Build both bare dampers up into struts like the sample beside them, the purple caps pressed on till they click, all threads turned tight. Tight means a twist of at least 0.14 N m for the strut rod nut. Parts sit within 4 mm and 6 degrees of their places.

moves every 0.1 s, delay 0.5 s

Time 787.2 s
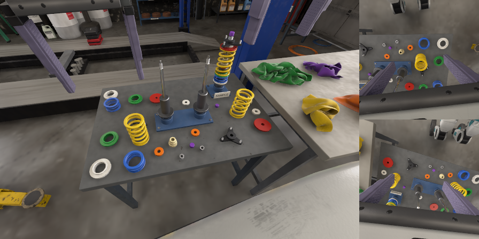C550 R551533331500600500405500467128e601482277 L462549314500600500406500467128e409501264 E481550

hold
B500500496
B500500487
B500500474
R501500500 L501500500 B500500460
R502500500 B500500449
L502500500 B500500440
R501500499 B500500433
B500500428
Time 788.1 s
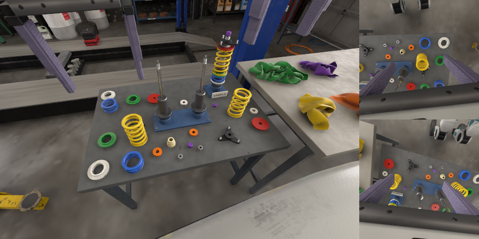C550 R551533331500600500405500467128e600482278 L462549314500600500406500467128e409501263 E481550

B500500425
B500500426
B500500429
B500500435
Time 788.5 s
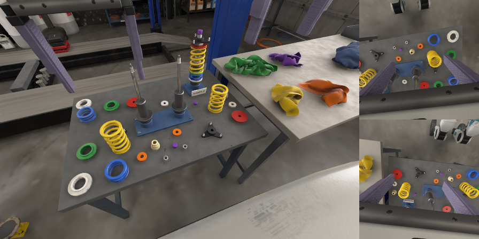C550 R552533331500600500405500467128e599482280 L462549314500600500406500467128e408501261 E481550

B500500442
B500500452
L499500500 B500500463
R499500500 B500500476
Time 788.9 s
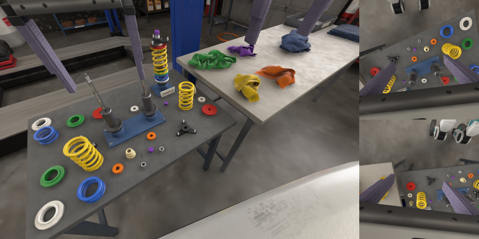C550 R552533331500600500405500467128e599482279 L462549314500600500406500467128e408501261 E481550

B500500489
R498500501 L498500500 B506500498
B518500501
L499501502 B533500500
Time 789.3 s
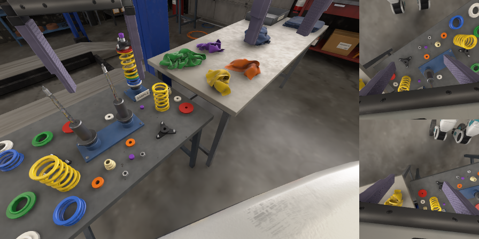C550 R552533331500600500405500467128e600482278 L462549314500600500406500467128e409501262 E481550

B546500500
B555500500
B559500500
B558500500
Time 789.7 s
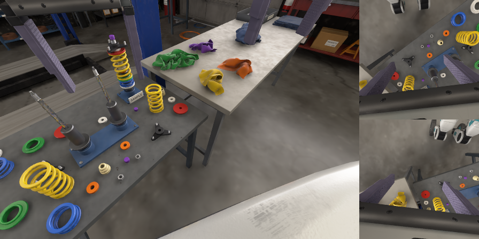C549 R551533331500600500405500467128e601482277 L461549314500600500406500467128e409501263 E481550

B552500500
B542500500
B530500500
B515500500
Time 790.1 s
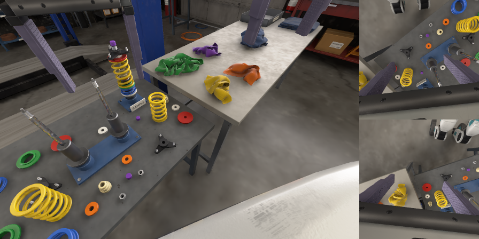C550 R551533331500600500405500467128e602482274 L462549314500600500406500467128e410501260 E481550

B503500504
B498500515
B499500531
R498500501 B500500546
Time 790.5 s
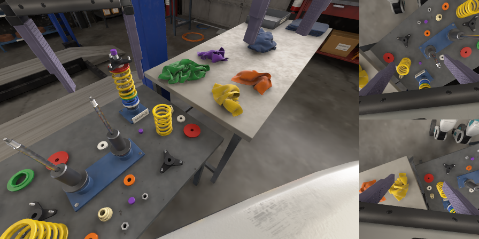C550 R551533331500600500405500467128e601482275 L462549314500600500406500467128e410501261 E481550

L498501501 B501500558
R499500500 L498500499 B501500565
B500500569
R499500500 B500500569
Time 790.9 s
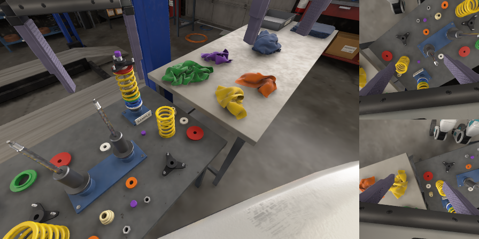C549 R551533331500600500405500467128e601482277 L462549314500600500406500467128e410501265 E481550

B500500566
B500500559
B500500548
R501500500 B500500534
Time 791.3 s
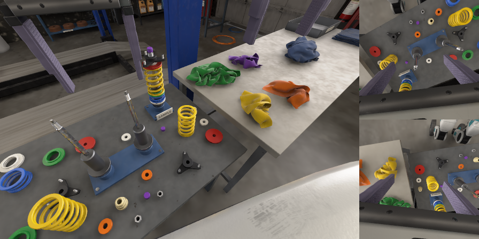C550 R551533332500600500405500467128e602482275 L461549314500600500406500467128e410501266 E481550

L502500500 B500500519
R502500500
hold
hold
